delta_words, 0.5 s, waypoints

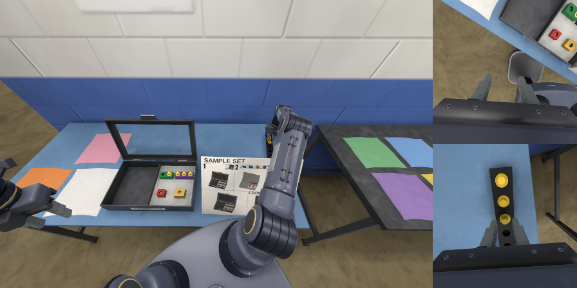R 362 699 653, 0 100 0, 99 0 -16, 28. L -434 418 104, 0 100 0, 91 0 42, 50. Base. Head -24 49. Camera 750, 0 75 66, 100 0 0

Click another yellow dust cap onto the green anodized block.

R down 17 away 1 tipaway 0 close 1 L right 0 tipaway 0 B500500500
